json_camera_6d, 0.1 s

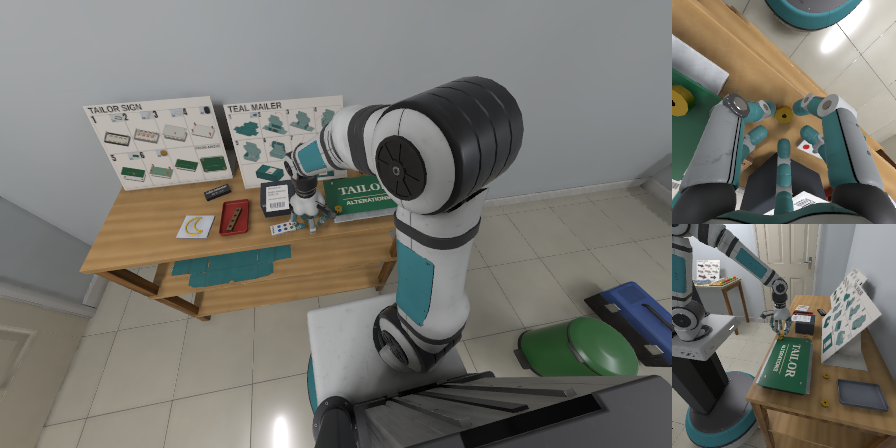R -87 -9 769, 0 57 82, -100 -7 4, 44, tips 0 -30 147, 29 -10 147, 18 24 146, -18 25 146, -29 -10 146. Base. Head -11 55. Camera 1468, 0 -57 -82
{"arm": {"position": [-0.087, -0.009, 0.769], "rotation": [-0.084, 0.817, -0.571, -0.996, -0.071, 0.044], "gripper": 0.044, "thumb": [0.000, -0.030, 0.147], "index": [0.029, -0.010, 0.147], "middle": [0.018, 0.024, 0.146], "ring": [-0.018, 0.025, 0.146], "little": [-0.029, -0.010, 0.146]}, "base": [0.000, 0.000, 0.000], "head": [-0.200, 0.964]}

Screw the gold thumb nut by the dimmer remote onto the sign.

{"arm": {"position": [-0.086, 0.000, 0.779], "rotation": [-0.083, 0.817, -0.571, -0.996, -0.072, 0.042], "gripper": 0.036, "thumb": [0.000, -0.024, 0.147], "index": [0.025, -0.008, 0.147], "middle": [0.016, 0.021, 0.146], "ring": [-0.015, 0.022, 0.146], "little": [-0.025, -0.008, 0.146]}, "base": [0.000, 0.000, 0.000], "head": [-0.200, 0.964]}
